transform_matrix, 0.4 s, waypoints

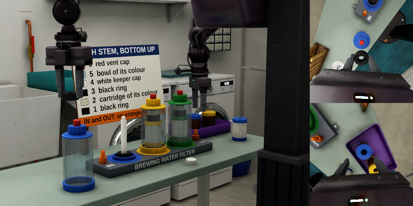R 523 -357 902, 0 0 -100, 89 -46 0, 76. L 338 352 1047, 0 0 -100, -89 -46 0, 42. Base. Camera -693 1011 1218, 72 -67 -16, -68 -73 0
right matrix: 0.460 0.888 -0.001 0.523 0.888 -0.460 -0.002 -0.357 -0.003 0.000 -1.000 0.902; gripper: 0.076
left matrix: 0.460 -0.888 -0.002 0.338 -0.888 -0.460 -0.005 0.352 0.003 0.004 -1.000 1.047; gripper: 0.042
base: 0.000 0.000 0.000

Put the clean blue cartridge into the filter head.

right matrix: 0.460 0.888 -0.003 0.378 0.888 -0.460 -0.001 -0.433 -0.002 -0.002 -1.000 0.898
left matrix: 0.460 -0.888 0.000 0.338 -0.888 -0.460 -0.004 0.351 0.003 0.002 -1.000 1.047; gripper: 0.032
